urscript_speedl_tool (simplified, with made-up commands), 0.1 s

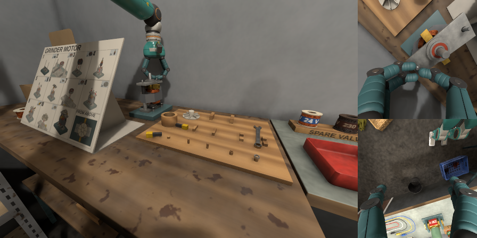R 393 2 -202, 0 100 0, -72 0 70, 126, tips 0 -75 146, 12 74 147, -12 74 147. L -102 55 596, 1 100 0, -93 0 -38, 1, tips 0 10 130, 12 -11 132, -12 -5 130. Base. Head 44 23. Camera 197, 0 38 92, 100 0 0

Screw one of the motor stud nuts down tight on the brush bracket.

right: speedl(in_tool([0.000, 0.000, 0.000, 0.00, 0.00, 0.00]), a=5)
right: rq_move(0)
right: set_thumb([0.000, 0.000, 0.000])
right: set_index([0.000, 0.000, 0.000])
right: set_middle([0.000, 0.000, 0.000])
left: speedl(in_tool([0.003, -0.017, 0.000, -0.01, 0.08, 2.24]), a=5)
left: rq_move(255)
left: set_thumb([0.000, 0.030, 0.001])
left: set_index([0.000, -0.021, 0.002])
left: set_middle([0.000, -0.024, -0.004])
set_base([0.000, 0.000, 0.00])
set_head([0.00, 0.00])
